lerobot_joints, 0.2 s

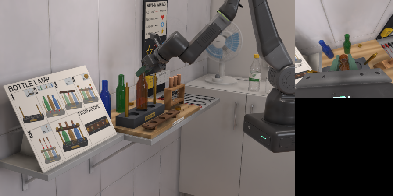R joints 12 33 105 -89 32 -60, 596 -237 219, 44 -64 -63, -82 -57 0, 25. Torso joints 470. Camera 1042 1489 586, -26 -93 -26, -97 26 2
{"j1.pos": 12.1, "j2.pos": 33.1, "j3.pos": 104.6, "j4.pos": -89.4, "j5.pos": 32.0, "j6.pos": -60.2, "grip.pos": 23, "t1.pos": 470.0}

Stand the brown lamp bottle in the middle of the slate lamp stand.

{"j1.pos": 12.5, "j2.pos": 34.2, "j3.pos": 104.9, "j4.pos": -92.0, "j5.pos": 31.7, "j6.pos": -57.5, "grip.pos": 0, "t1.pos": 470.0}
